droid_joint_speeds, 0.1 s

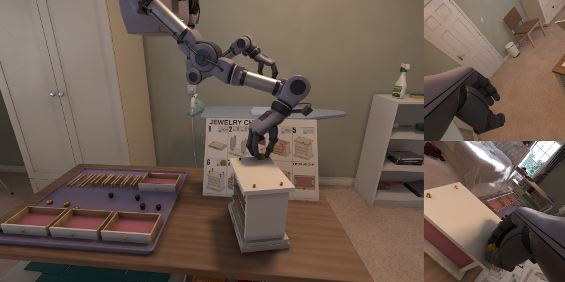R joints 41 -3 33 -20 -107 150, 504 -317 1027, 0 0 -100, -85 -53 0, 12, tips 15 33 124, 22 60 125, 5 60 125, -12 43 55, -28 41 51. L joints -3 8 129 5 -83 -1, 447 300 1191, 11 6 -99, -99 8 -10, 25, tips 15 -27 124, 22 -67 125, 5 -66 125, -13 -67 122, -32 -68 110. Torso joints 734. Base. Camera 575 -1016 1329, -30 89 -35, 95 31 -2

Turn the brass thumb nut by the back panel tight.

[-0.01, 0.00, 0.06, -0.01, -0.04, 0.00, 0.86, 0.000, 0.000, 0.000, 0.000, 0.000, 0.000, 0.000, 0.000, 0.000, 0.000, 0.000, 0.000, 0.000, 0.000, 0.000, 0.00, 0.00, 0.00, 0.00, 0.00, 0.00, 0.74, 0.000, 0.000, 0.000, 0.000, 0.000, 0.000, 0.000, 0.000, 0.000, 0.000, 0.000, 0.000, 0.000, 0.000, 0.000, -0.001, 0.000, 0.000, 0.00]
